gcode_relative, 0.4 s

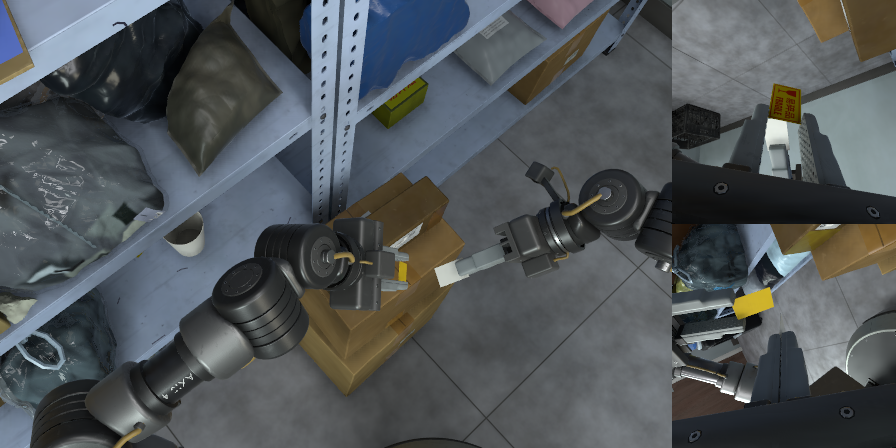R 451 83 814, -20 73 -66, 29 -60 -75, 0. L 438 177 813, 22 -62 -76, 97 3 26, 27. Camera 152 269 1646, 39 0 -92, 7 -100 3

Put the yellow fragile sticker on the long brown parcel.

T1 G91 G1 X13.9 Y2.1 Z11.4 A7.3 B-20.0 C14.8 S0.0
T2 G91 G1 X31.2 Y11.3 Z-25.8 A21.8 B-20.8 C-35.7 S21.6
